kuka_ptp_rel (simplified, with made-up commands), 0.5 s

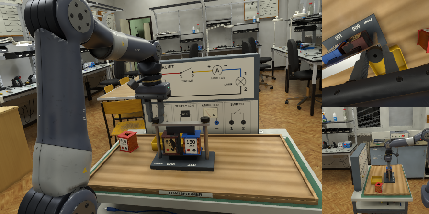R joints 4 20 79 0 80 -2, 486 -27 1036, 1 0 -100, 3 100 0, 29. Torso joints 440. Camera -216 -352 1294, 88 38 -27, 37 -92 -10

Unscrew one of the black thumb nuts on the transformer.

PTP_REL {A1 0.21, A2 -0.13, A3 -0.02, A4 0.13, A5 -0.12, A6 -59.58}
GRIP(0.0)
